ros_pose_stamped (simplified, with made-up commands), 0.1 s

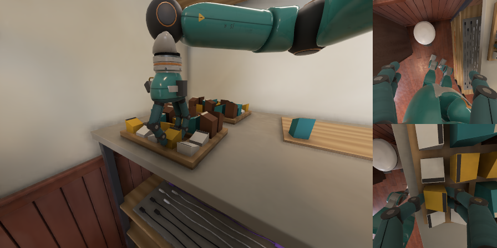R 456 -130 843, 0 0 -100, 46 -89 -1, 33, tips 0 -25 146, 12 25 147, -12 26 146. L 299 165 1066, 1 0 -100, 32 -95 0, 126, tips 0 75 145, 12 -74 147, -12 -74 147. Base. Head -26 20. Camera 183 -41 978, 85 -41 -34, -44 -90 0
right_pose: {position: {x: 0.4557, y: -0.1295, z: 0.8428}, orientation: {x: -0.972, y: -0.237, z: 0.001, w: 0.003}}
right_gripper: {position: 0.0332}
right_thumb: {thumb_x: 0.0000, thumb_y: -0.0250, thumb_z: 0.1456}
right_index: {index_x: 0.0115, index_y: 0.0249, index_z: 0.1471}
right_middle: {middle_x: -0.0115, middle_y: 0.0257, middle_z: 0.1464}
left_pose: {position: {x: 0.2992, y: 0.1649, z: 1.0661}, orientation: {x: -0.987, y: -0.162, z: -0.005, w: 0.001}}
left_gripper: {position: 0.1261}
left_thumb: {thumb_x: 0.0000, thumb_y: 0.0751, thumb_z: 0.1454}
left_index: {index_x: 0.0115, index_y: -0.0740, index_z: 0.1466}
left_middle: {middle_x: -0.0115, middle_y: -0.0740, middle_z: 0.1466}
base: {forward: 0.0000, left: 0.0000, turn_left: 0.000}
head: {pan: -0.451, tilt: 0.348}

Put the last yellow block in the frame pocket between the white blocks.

right_pose: {position: {x: 0.4556, y: -0.1296, z: 0.8418}, orientation: {x: -0.972, y: -0.237, z: 0.001, w: 0.003}}
right_gripper: {position: 0.0187}
right_thumb: {thumb_x: 0.0000, thumb_y: -0.0155, thumb_z: 0.1431}
right_index: {index_x: 0.0115, index_y: 0.0159, index_z: 0.1449}
right_middle: {middle_x: -0.0115, middle_y: 0.0187, middle_z: 0.1450}
left_pose: {position: {x: 0.2989, y: 0.1646, z: 1.0659}, orientation: {x: -0.987, y: -0.162, z: -0.005, w: 0.001}}
